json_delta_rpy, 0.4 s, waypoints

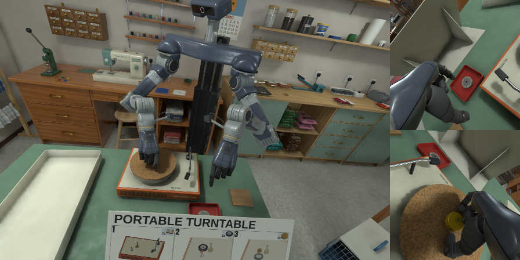R 537 -24 85, 0 0 -100, 76 65 0, 32, tips 16 14 108, 16 79 109, 6 45 70, -10 41 62, -21 39 57. L 541 238 152, 0 0 -100, -100 0 0, 51, tips 15 -2 125, 15 -92 126, 6 -44 74, -10 -40 66, -22 -39 59. Base. Camera 1001 256 634, -80 -21 -56, -35 93 14

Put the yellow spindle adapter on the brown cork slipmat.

{"right": {"position": {"x": 0.0, "y": -2.6, "z": 15.5}, "rotation": {"roll": -0.1, "pitch": -0.2, "yaw": 0.0}, "grip": 0.35, "thumb": {"thumb_x": 0.1, "thumb_y": -0.5, "thumb_z": 0.3}, "index": {"index_x": 0.3, "index_y": 0.0, "index_z": 0.0}, "middle": {"middle_x": 0.0, "middle_y": -0.8, "middle_z": 3.8}, "ring": {"ring_x": 0.0, "ring_y": 0.0, "ring_z": 2.0}, "little": {"little_x": 0.0, "little_y": 0.0, "little_z": 2.0}}, "left": {"position": {"x": 0.0, "y": -0.4, "z": 0.3}, "rotation": {"roll": -0.5, "pitch": 0.2, "yaw": -0.1}, "thumb": {"thumb_x": 0.1, "thumb_y": -0.1, "thumb_z": 0.0}, "index": {"index_x": -0.2, "index_y": -0.2, "index_z": 0.2}, "middle": {"middle_x": 0.2, "middle_y": 0.0, "middle_z": 0.3}, "ring": {"ring_x": -0.1, "ring_y": -0.1, "ring_z": 0.5}, "little": {"little_x": 0.3, "little_y": 0.1, "little_z": -0.1}}, "base": {"forward": 0.2, "left": 0.1, "turn_left": 0.0}}
